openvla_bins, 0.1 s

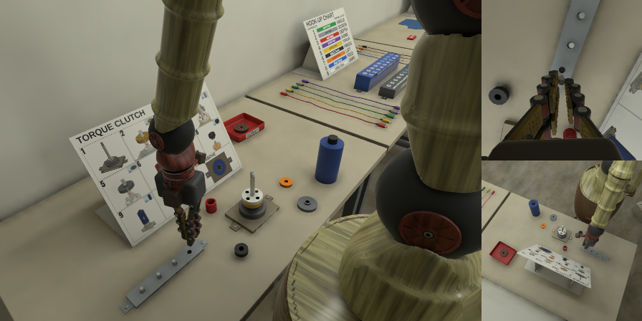R -121 169 731, 1 80 60, -94 -20 29, 8. Base. Camera 638, -2 -80 -60

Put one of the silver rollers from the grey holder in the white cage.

136 112 125 128 128 128 0 128 128 128
